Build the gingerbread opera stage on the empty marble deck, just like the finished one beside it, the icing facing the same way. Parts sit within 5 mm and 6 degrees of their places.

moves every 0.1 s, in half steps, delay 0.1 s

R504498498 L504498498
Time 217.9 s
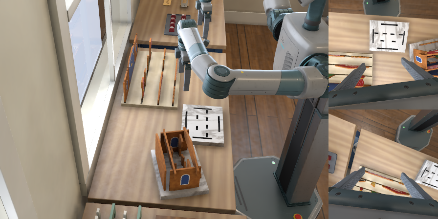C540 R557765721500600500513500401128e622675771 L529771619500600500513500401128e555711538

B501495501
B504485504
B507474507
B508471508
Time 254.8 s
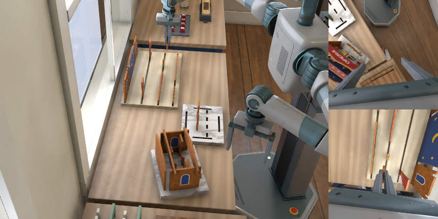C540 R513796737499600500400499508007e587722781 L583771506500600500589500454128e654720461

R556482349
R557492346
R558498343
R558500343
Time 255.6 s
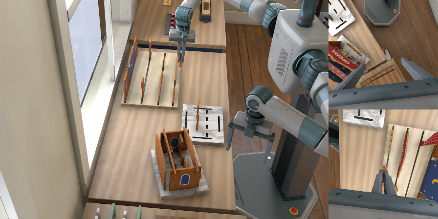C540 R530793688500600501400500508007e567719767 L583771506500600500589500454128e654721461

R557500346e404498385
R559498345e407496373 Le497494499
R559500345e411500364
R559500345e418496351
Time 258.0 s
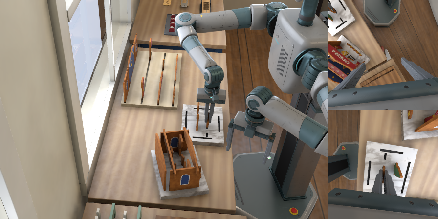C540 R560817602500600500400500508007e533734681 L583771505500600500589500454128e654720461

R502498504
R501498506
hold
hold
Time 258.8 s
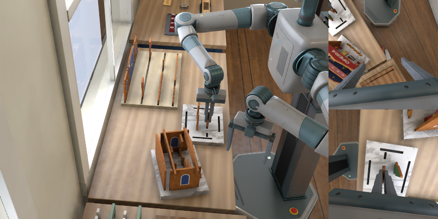C540 R560817603500600500400500508007e533734682 L583771505500600500589500454128e654720461

R503502501
R502506499
R503510501
R503512501
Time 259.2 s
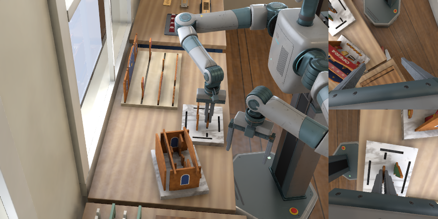C540 R560818602500600500400500508007e533734681 L583771505500600500589500454128e654720461

R501512502
R501512502
R501512502
R501514502
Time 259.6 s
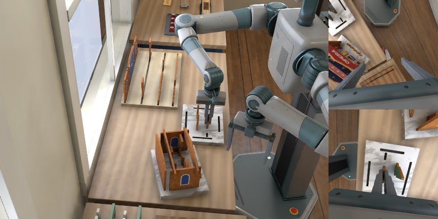C540 R560820602500600500400500508007e533736681 L583771505500600500589500454128e654720461

R501514502
R501514502
R503512501
hold
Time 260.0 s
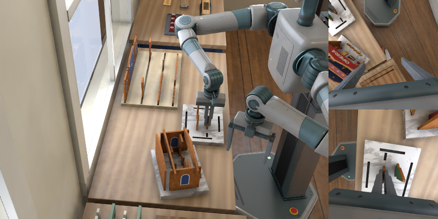C540 R560822602500600500400500508007e533738681 L583771505500600500589500454128e654720461

hold
hold
R501498502
hold
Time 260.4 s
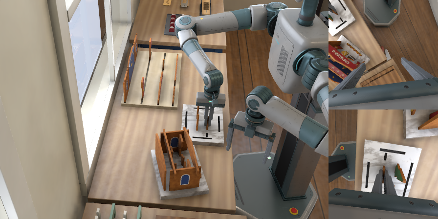C540 R560823602500600500400500508007e533738681 L583771505500600500589500454128e654720461

hold
hold
hold
R501498502500500500510
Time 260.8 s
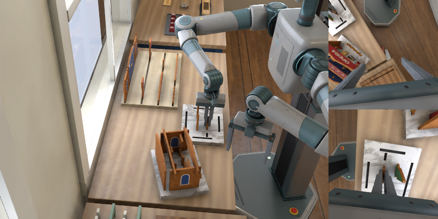C540 R560823602500600500400500508007e533738681 L583771505500600500589500454128e654720461

R501498502500500500509
hold
hold
hold
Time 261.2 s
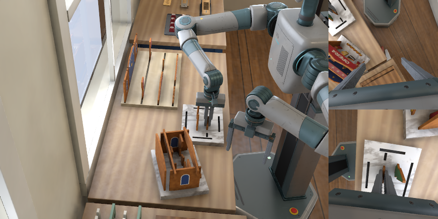C540 R560823602500600500400500508016e533738681 L583771505500600500589500454128e654720461

hold
R504494503
R504486503
R504468503498500501528
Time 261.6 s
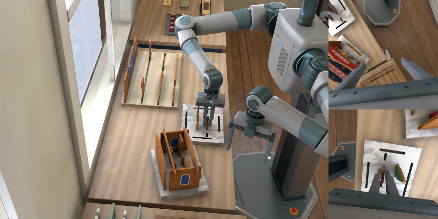C540 R560823602500600500400500508016e533738681 L583771505500600500589500454128e654720461

R502440504
R502416504
R501398502
R499402507
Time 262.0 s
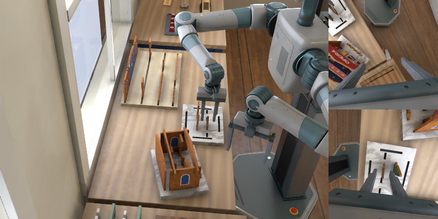C540 R560813602500600499400500508044e533733682 L583771505500600500589500454128e654720461

R495420516
R486446539
R477472564
R464486591
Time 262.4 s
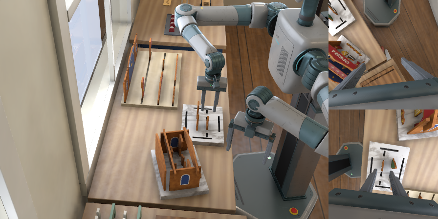C540 R559802604500600499400500508044e532725685 L583771505500600500589500454128e654720461

R453496617e509490626
R446498634e519490644
R443498645e530490656
R442498648e539494658
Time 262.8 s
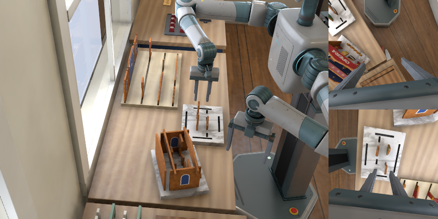C540 R551800623500600499400500508044e533723704 L583771505500600500589500454128e654720461

R441498650e549494650
R441498650e557494644
R441498650
R438500650
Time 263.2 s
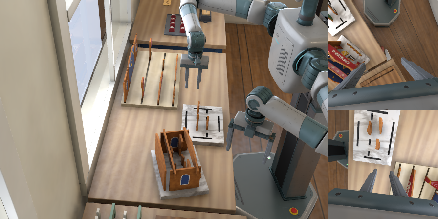C540 R541800647500600499400500508044e541722729 L583771505500600500589500454128e654719461

R438500650
R438502650
R440504649e577498600 Le496500502
R441510650
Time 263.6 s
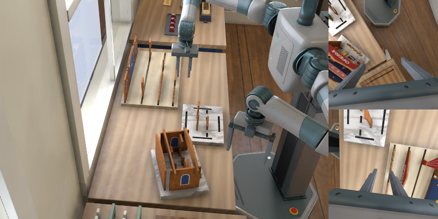C540 R531800671500600499400500508044e553722751 L583771505500600500589500454128e654719461

R440514649503500501500
R440518649
R440522649
R440524649e555506550
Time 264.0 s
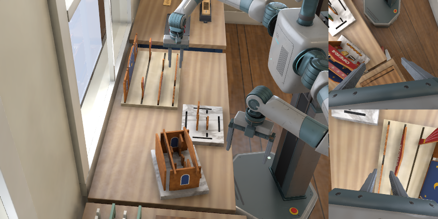C540 R521803695500600499400500508044e565722765 L583771506500600500589500454128e654719461

R441524646
R446524634
R454520614
R465516588
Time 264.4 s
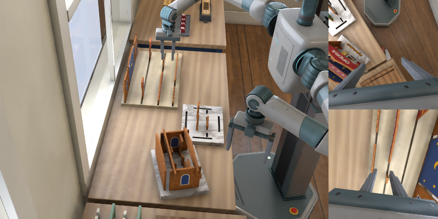C540 R512807718500600500400500508044e574724772 L583771506500600500589500454128e654719461

R477510559
R488506533
R495502516
hold
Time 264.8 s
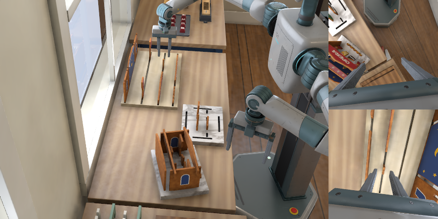C540 R508809728500600500400500508044e577725774 L583771506500600500589500454128e654719461

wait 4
R502498499
R503498496
hold
hold
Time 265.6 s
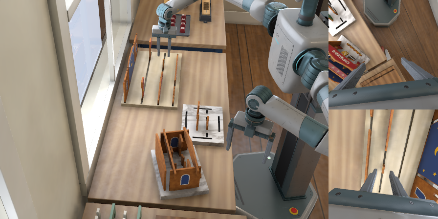C540 R507809728500600500400500508044e577725775 L583771506500600500589500454128e654719461

hold
hold
R501510502
R501524502
R501548502
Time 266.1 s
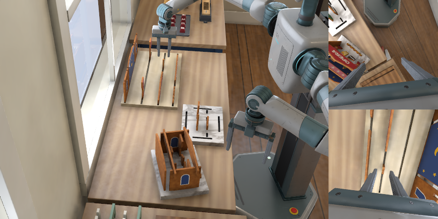C540 R507809728500600500400500508044e577725774 L583771506500600500589500454128e654719461

R503564501
R503564501
R503550501e488514490
R502530499
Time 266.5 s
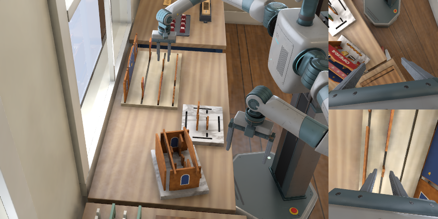C540 R507817728500600500400500508044e576728774 L583771506500600500589500454128e654719461

R502514499500500500460
R502504499500500500460
R503500501500500500473
hold
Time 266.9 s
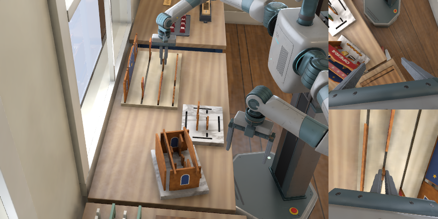C540 R507822728500600500400500508007e575729773 L583771506500600500589500454128e654719461

hold
R501488502
R503474501
R502444499
R504414498
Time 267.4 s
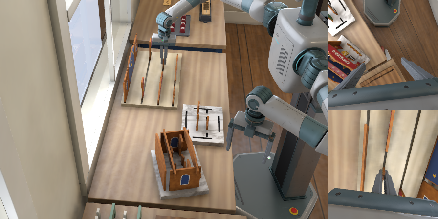C540 R507821728500600500400500508007e575729773 L583771506500600500589500454128e654719461

R508386485
R517372468
R532380440e495456496
R545398413
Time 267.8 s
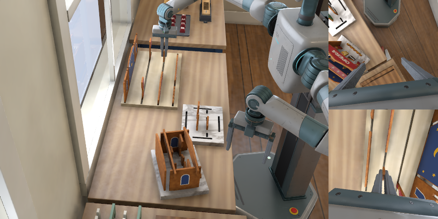C540 R508806726500600500400500508007e577724775 L583771506500600500589500454128e654719461

R558432386
R566460366
R572482357
R573492354e438490446
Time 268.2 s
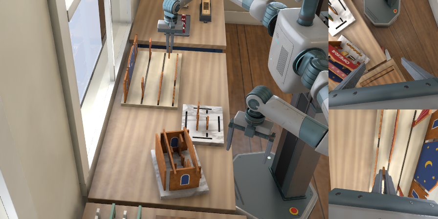C540 R516792710499600501400499508007e574719772 L583771506500600500589500454128e654719461

R574498353
R575500350
R575498350
R575500350
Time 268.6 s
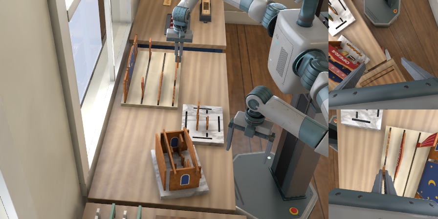C540 R526792689500600501400499508007e563717762 L583771506500600500589500454128e654720461

R574498353e416494391
R574498353e416490374
R574498353
R576500352
